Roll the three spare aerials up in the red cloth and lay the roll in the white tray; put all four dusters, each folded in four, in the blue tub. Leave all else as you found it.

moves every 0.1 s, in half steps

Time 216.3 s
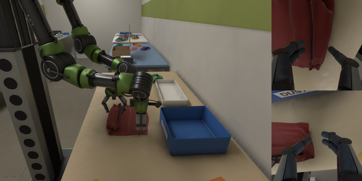C524 R501614411500600500498500400026t500478646i512521647m488521647e419548421 L468619455500600500400500499063t500540646i512461646m488461647e423540510

R498498503 L502496504500496500500t500496500i500504500m500504500
R498498506 L505494506500490500500t500488500i500512500m500512500
R498500509 L510492510498484499500t500488500i500512500
R500500510 L513490512498478499500t500488500i500512500m500512500
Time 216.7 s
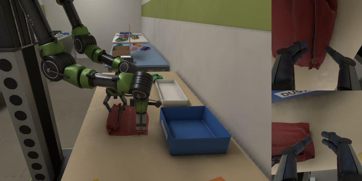C524 R501614412500600500498500400026t500478646i512521647m488521647e419548421 L470618456500600500400500493043t500530646i512471647m488471647e423541511

R500502513 L517486518500472500500t500497499i500502500m500503499
R502504514 L521484518500464500500t500488496i500509498m500510497
R502504517 L526480522500460500500t500495500i500505500m500505500
R503504520 L528482523500456500500t500490497i500508498m500508498
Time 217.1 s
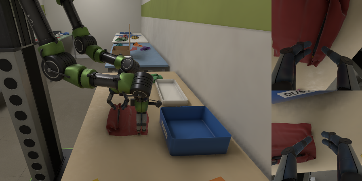C524 R502615414500600500498500400026t500478646i512521647m488521647e419548422 L474616459500600500404500474026t500521644i512478646m488479646e422542514

R503504520 L532484527500454500500t500501502i500501501m500500501
R503504520 L534490528500454500500t500494499i500505499m500505499
R503504520 L538494529498454499500t500487496i500511497m500510497
R503504520 L540498530498452499500t500503501i500499501m500499501
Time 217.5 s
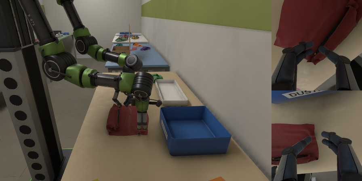C524 R503616417500600500498500400026t500478646i512521647m488521647e419548422 L480614463500600500414500449010t500512642i512486644m488485644e423543517

R503504520 L542500531500452500500t500507502
R503506520 L540502533500452500500
R504506518 L540502533500454500500
R504508518 L542502531500454500500
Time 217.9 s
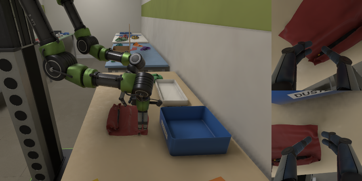C524 R503617420500600500498500400026t500478646i512521647m488521647e420548423 L487615468499600500431500428025t500522645i512480647m488480646e424543521

R502508517 L542502531500454500500
R502510517 L542502531501454498500
R502512514 L542502531500452497500
R502514511 L542502531500452497500
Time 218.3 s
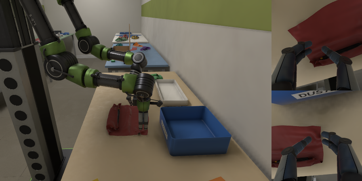C524 R504619422500600500498500400026t500478646i512521647m488521647e420548423 L494615473500600500452500412025t500522645i512480647m488480647e425543523

R500514510 L542502531498452499500
R501516508 L542502531500454500500
R501516508 L542502531500454500500
R501516508 L542504531500454500500
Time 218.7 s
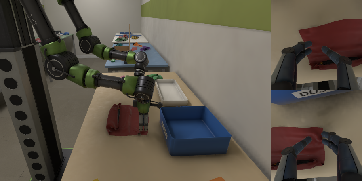C524 R505622423500600500498500400026t500478646i512521647m488521647e421548424 L501616478499600500477500403025t500522645i512480647m488480647e426543525

R500514507 L538506529501456498500
R500514507 L534514525501462498500
R498512506 L527528520501470498500
R499510504 L521544516498478499500
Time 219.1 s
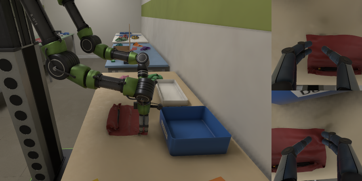C524 R505625424500600500498500400026t500478646i512521647m488521647e422548424 L507619482500600500498500400025t500522645i512480647m488480647e427543527

L513546510498484499500
R500504503 L508538506
L505524504501494498500
R499500502
